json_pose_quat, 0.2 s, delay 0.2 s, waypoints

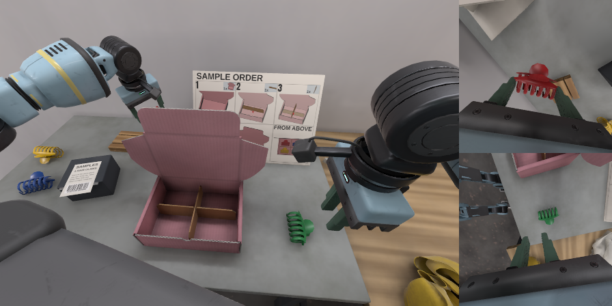R 373 -94 1037, 1 0 -100, 97 24 1, 25. L 606 460 978, 23 10 -97, -85 51 -15, 76. Base. Head 19 46. Camera 178 26 1340, 66 22 -72, 32 -95 0
{"right": {"position": [0.373, -0.094, 1.037], "rotation": [0.002, 0.615, 0.789, 0.005], "gripper": 0.025}, "left": {"position": [0.606, 0.460, 0.978], "rotation": [0.126, -0.495, 0.860, -0.015], "gripper": 0.076}, "base": [0.000, 0.000, 0.000], "head": [0.329, 0.801]}

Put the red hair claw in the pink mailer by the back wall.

{"right": {"rotation": [0.003, 0.615, 0.789, 0.005]}, "left": {"position": [0.503, 0.479, 0.975], "rotation": [0.090, -0.713, 0.694, -0.042], "gripper": 0.072}, "head": [0.325, 0.800]}
